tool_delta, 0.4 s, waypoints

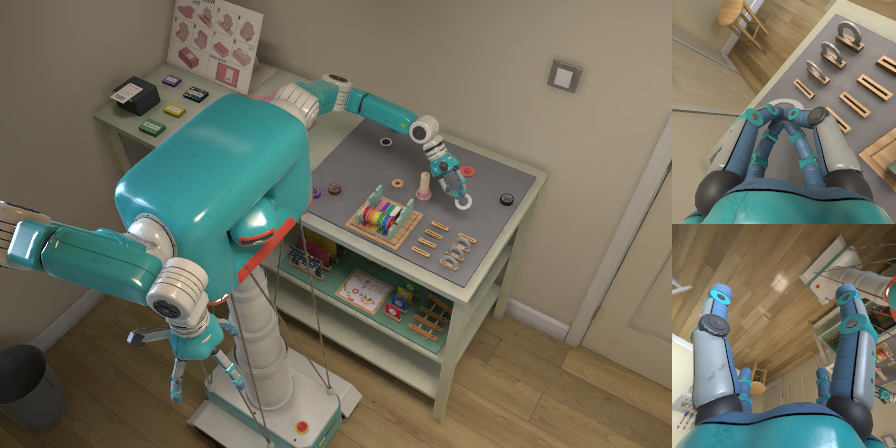R -249 934 513, 0 100 0, 55 0 83, 126, tips 0 -73 123, 72 0 123, 0 72 123, -72 0 123. L 313 1308 1246, 48 69 -55, -68 -11 -73, 3, tips 0 8 122, 8 0 123, 0 -8 123, -7 0 123. Base. Camera 1443, -2 75 66, 100 3 0

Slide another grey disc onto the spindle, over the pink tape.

R500500500500500500500i500500500m500500500r500500500 L478484448501528455497t500490495i484500490m500515490r516500489 B500500500
